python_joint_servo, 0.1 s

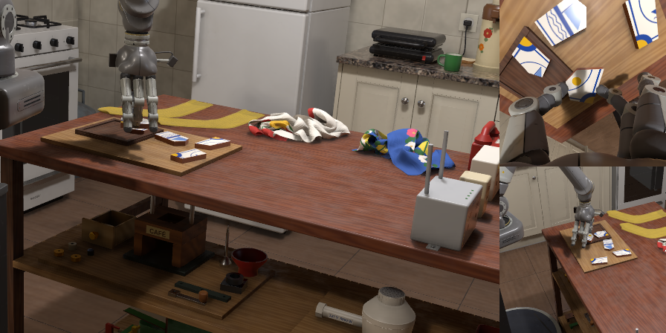R joints -4 29 -32 122 15 41 95, 467 -181 92, 0 0 -100, -88 -48 0, 51, tips 0 -39 176, 30 103 173, 0 35 178, -30 103 173. Torso joints 821. Camera -1313 -793 560, 94 16 -30, 20 -98 8
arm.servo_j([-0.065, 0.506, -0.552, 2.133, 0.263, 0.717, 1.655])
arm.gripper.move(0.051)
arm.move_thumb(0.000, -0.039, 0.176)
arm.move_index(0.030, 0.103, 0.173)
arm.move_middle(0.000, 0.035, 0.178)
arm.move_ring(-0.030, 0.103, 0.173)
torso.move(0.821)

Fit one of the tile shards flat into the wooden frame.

arm.servo_j([-0.022, 0.499, -0.455, 2.105, 0.181, 0.713, 1.397])
arm.gripper.move(0.036)
arm.move_thumb(0.000, -0.028, 0.174)
arm.move_index(0.030, 0.101, 0.174)
arm.move_middle(0.000, 0.019, 0.175)
arm.move_ring(-0.030, 0.101, 0.174)
